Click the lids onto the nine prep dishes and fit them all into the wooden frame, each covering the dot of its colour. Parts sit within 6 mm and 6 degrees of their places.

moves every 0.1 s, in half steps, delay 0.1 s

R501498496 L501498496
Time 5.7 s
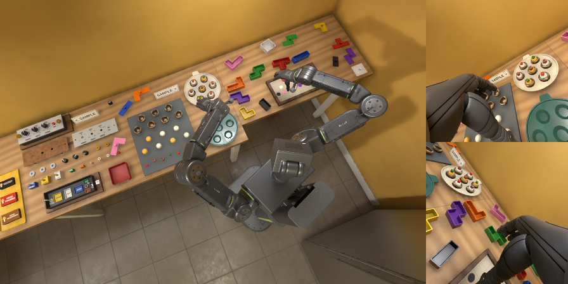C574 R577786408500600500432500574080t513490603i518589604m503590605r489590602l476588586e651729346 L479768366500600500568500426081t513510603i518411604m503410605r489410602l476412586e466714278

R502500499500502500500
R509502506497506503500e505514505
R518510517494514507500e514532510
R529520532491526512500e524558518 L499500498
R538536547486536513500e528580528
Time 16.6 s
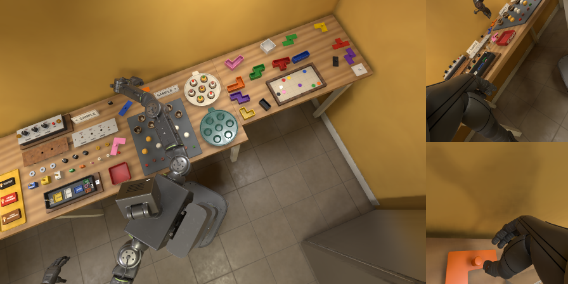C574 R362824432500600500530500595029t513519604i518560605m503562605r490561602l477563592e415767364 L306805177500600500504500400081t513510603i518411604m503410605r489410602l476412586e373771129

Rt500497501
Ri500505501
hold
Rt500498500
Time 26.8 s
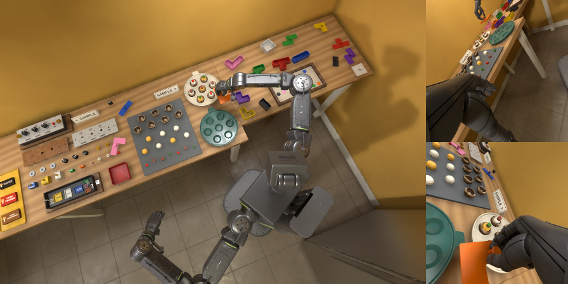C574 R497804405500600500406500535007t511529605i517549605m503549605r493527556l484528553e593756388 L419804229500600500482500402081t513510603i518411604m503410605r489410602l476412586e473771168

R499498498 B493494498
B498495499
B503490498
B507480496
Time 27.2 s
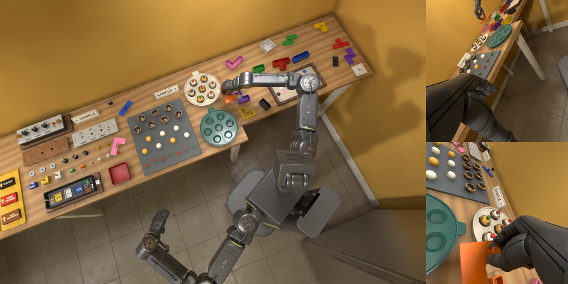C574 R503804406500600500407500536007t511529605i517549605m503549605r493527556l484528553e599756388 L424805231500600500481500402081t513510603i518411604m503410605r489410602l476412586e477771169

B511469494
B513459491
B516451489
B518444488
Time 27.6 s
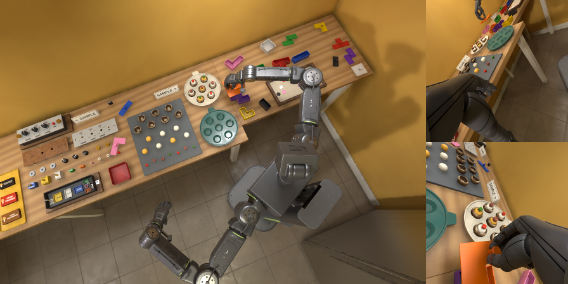C574 R510804418500600500407500537007t511529605i517549605m503549605r493527556l484528553e606756398 L427805244500600500479500402081t513510603i518411604m503410605r489410602l476412586e480771181

B520439488
B521435487
B522433486
B522432485
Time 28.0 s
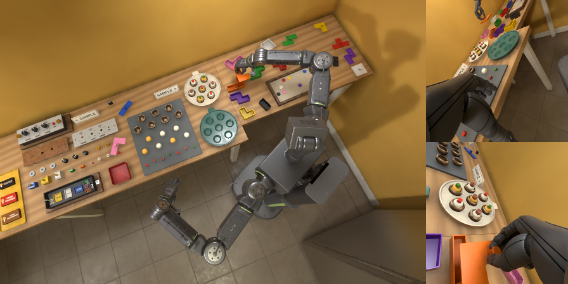C574 R525804443500600500408500540007t511529605i517549605m503549605r493527556l484528553e621756420 L437805273500600500476500403081t513510603i518411604m503410605r489410602l476412586e488771208

B522433485
B521436486
B520440488
B517447489
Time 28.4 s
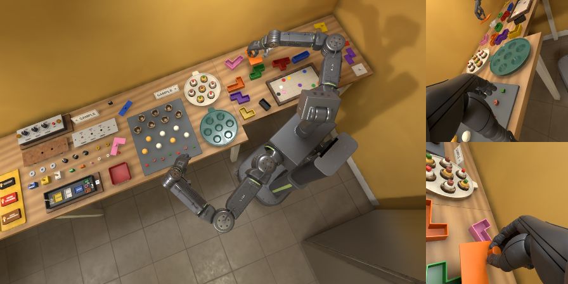C574 R545804472500600500410500544007t511529605i517549605m503549605r493527556l484528553e639756445 L449805305500600500472500404081t513510603i518411604m503410605r489410602l476412586e497771238

B515454491
B512463492
B509473494
B506483496
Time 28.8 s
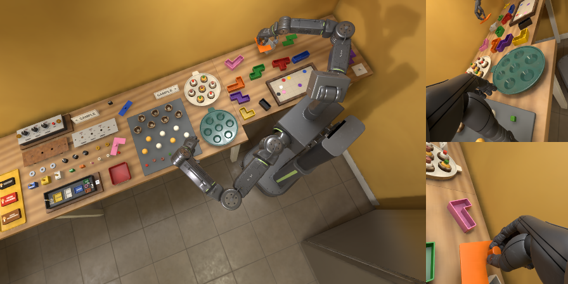C574 R559804491500600499411500547007t511529605i517549605m503549605r493527556l484528553e652756461 L459804327500600500469500405081t513510603i518411604m503410605r489410602l476412586e505771258

hold
hold
hold
hold
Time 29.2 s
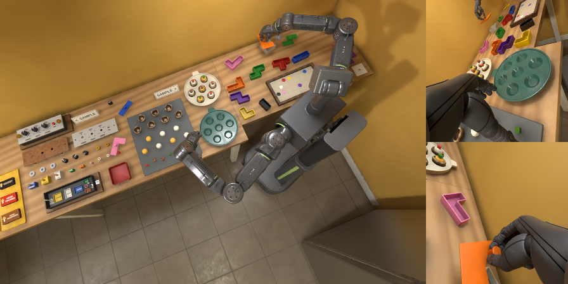C574 R562804495500600500412500547007t511529605i517549605m503549605r493527556l484528553e655756465 L461805332500600500468500405081t513510603i518411604m503410605r489410602l476412586e506771263

hold
hold
hold
hold
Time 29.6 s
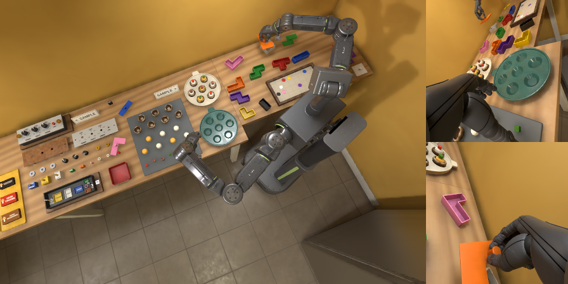C574 R562804495500600500412500547007t511529605i517549605m503549605r493527556l484528553e655756465 L461805332500600500468500405081t513510603i518411604m503410605r489410602l476412586e506771263

R501498496
R498500491500494500500
R492504484500484500500
R479508468500468500500
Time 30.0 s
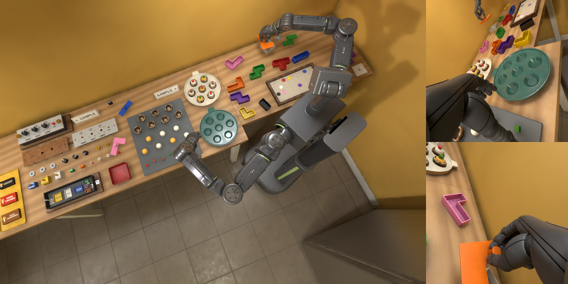C574 R562804495500600500412500547007t511529605i517549605m503549605r493527556l484528553e655756465 L461805332500600500468500405081t513510603i518411604m503410605r489410602l476412586e506771263

R465514450500454502500
R452518428498440501500
R441522413498430501500
R431526403498422500500e435516513
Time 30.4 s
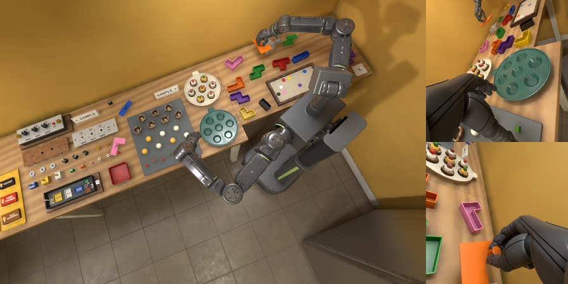C574 R556806487500600500403500524007t511529605i517549605m503549605r493527556l484528553e652758466 L461805332500600500468500405081t513510603i518411604m503410605r489410602l476412586e506771263

R429528398498420501500e423518512
R427528395498420501500e411520509
R428528393498422501500
R428526393498422501500
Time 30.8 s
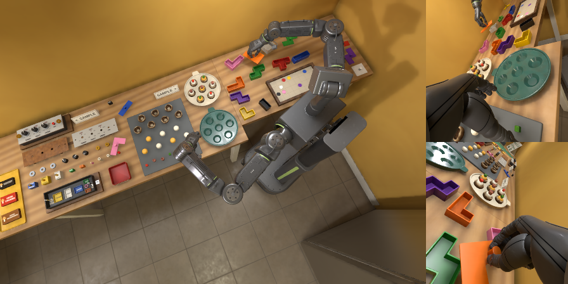C574 R544811471500600499402500478007t511529605i517549605m503549605r493527556l484528553e639761468 L461805332500600500468500405081t513510603i518411604m503410605r489410602l476412586e506771263

R429526396498422501500
R429526398498420500500
R432528401498422500500e379532472
R440528411500428502500e381528466
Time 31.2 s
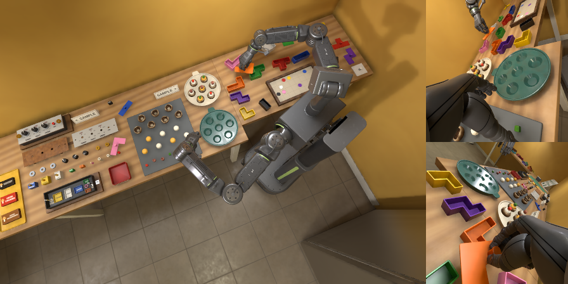C574 R531816453501600498423500436007t511529605i517549605m503549605r493527556l484528553e621767467 L461805332500600500468500405081t513510603i518411604m503410605r489410602l476412586e506771263

R452530426500438502500e402528463
R467532449500452502500e426528467
R480530466500468500500e445520474
R492522484
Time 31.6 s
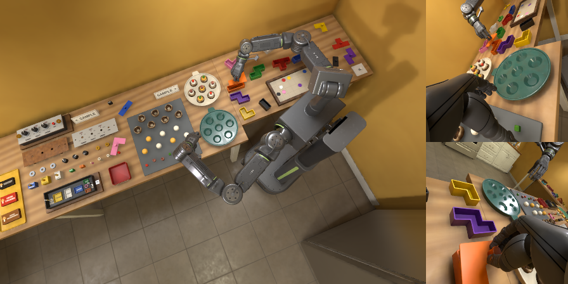C574 R521821439502600498453499411007t511529605i517549605m503549605r493527556l484528553e603771462 L461805332500600500468500405081t513510603i518411604m503410605r489410602l476412586e506771263

R498512493500494500500
hold
hold
hold
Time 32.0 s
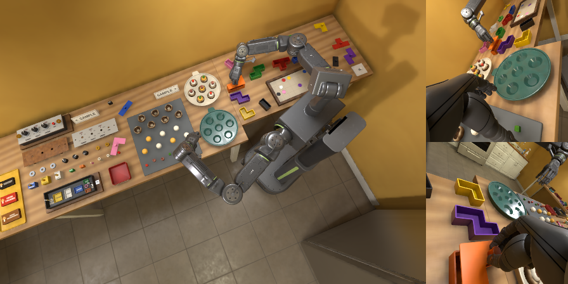C574 R520825437503600498460499408007t511529605i517549605m503549605r493527556l484528553e599773460 L461805332500600500468500405081t513510603i518411604m503410605r489410602l476412586e506772263

hold
hold
R504498501
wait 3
R503510503501500502500
R503522503503500503500
R503532503
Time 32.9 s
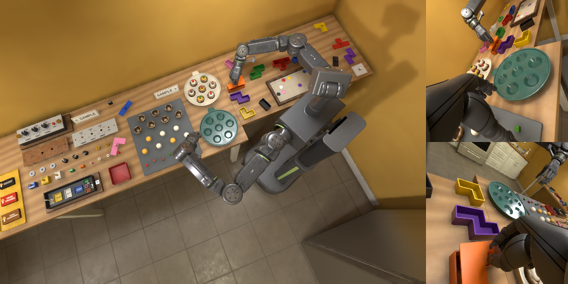C574 R520825437502600498460499408007t511529605i517549605m503549605r493527556l484528553e599773460 L461805332500600500468500405081t513510603i518411604m503410605r489410602l476412586e506772263

R502530500
R502520500
hold
hold
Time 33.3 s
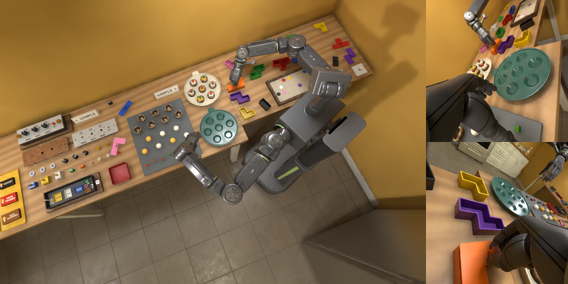C574 R520830438501600499460500408007t511529605i517549605m503549605r493527556l484528553e599776460 L461805332500600500468500405081t513510603i518411604m503410605r489410602l476412586e506772263

hold
R502508500
R502516500
R504524501
R504528501t502501499i501500500m500500501
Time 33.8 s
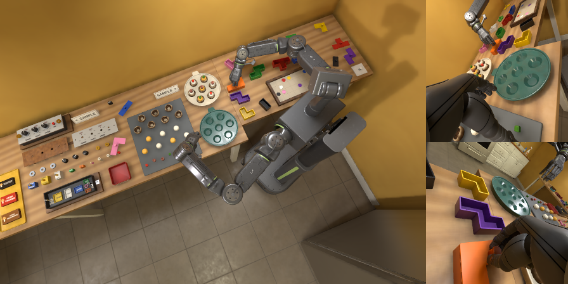C574 R520831438501600499460500408007t511529605i517549605m503549605r493527556l484528553e599776460 L461805331500600500468500405081t513510603i518411604m503410605r489410602l476412586e506772263

R502528500t503501499
R502528500t505501500
Rt506502500i500500501m501500501
R504526501t507504501i499501501
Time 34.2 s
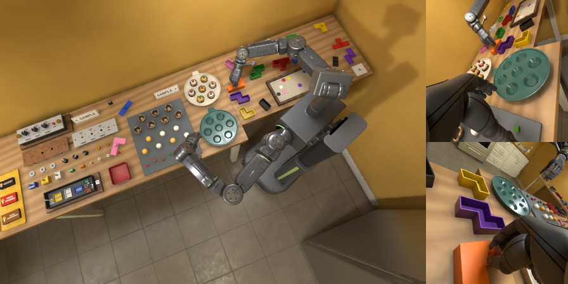C574 R520831438501600500460500408007t512528604i518548605m504548605r493527556l484528553e599777459 L461805331500600500468500405081t513510603i518411604m503410605r489410602l476412586e506772263

R504514501t507505501i498501501m500501501
R506502501
R504500501t501501500i500500499m499500500
Rt501501499m499499499
Rt501502497i501498498m499498498
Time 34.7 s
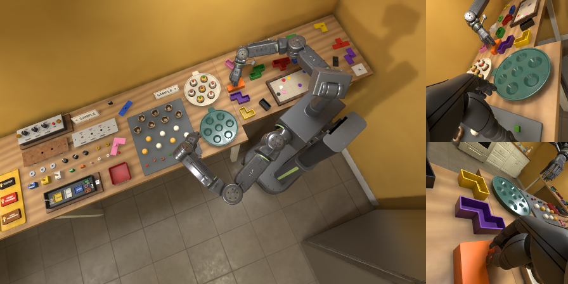C574 R520831438501600500460500408008t513529605i517550606m503550606r493527556l484528553e599777459 L461805332500600500468500405081t513510603i518411604m503410605r489410602l476412586e506772263

Rt500502496i501496498m500498498
Rt501504496i500495498m501498498
Rt500496498i500504499m500506499
Rt500488500i499508500m500508499
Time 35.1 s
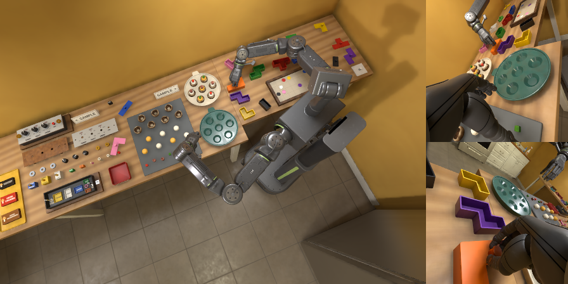C574 R520831438501600499460500408008t513528603i519549604m503548604r493527556l484528553e599777459 L461805332500600500468500405081t513510603i518411604m503410605r489410602l476412586e506772263

Rt499482501i498508499m499508498
Rt500491502i499511500m499510501
Rt500500502i500506501m500506502
Rt500506501i501503502m501503503
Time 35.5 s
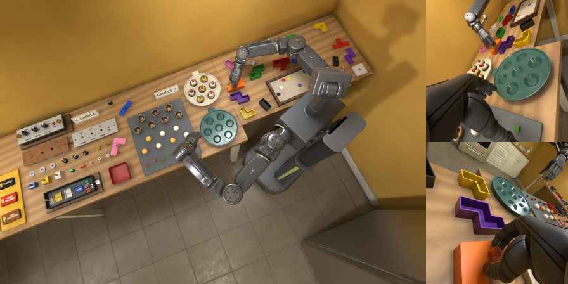C574 R520831438501600499460500408031t512514603i517558604m502558603r493527556l484528553e599777460 L461805332500600500468500405081t513510603i518411604m503410605r489410602l476412586e506772263

Rm501499501
Rt500506500
Ri500499500
Ri500499500
